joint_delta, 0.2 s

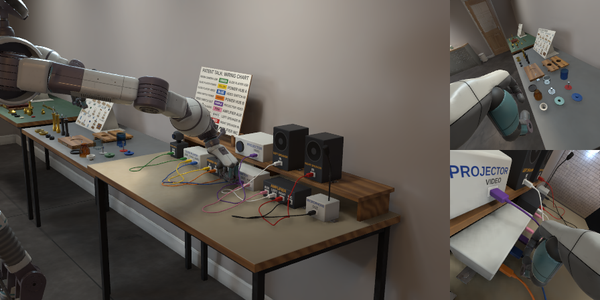R joints 96 34 -110 65 -120 77 -50, 847 -369 820, 8 7 -99, 10 -99 -6, 0, tips 23 48 134, 28 65 136, 9 56 78. L joints 123 79 -120 123 -130 95 -38, 569 513 1036, 25 0 -97, 0 -100 0, 11, tips 24 -36 133, 26 -80 135, 8 -54 93. Torso joints 524. Base. Camera -507 -2199 1571, 57 78 -26, 81 -59 0

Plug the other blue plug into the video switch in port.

R500495499494500501493500t503511492i502492492m500499506 L500499500499500500500500t500500500i500500501m500500500 B500500500
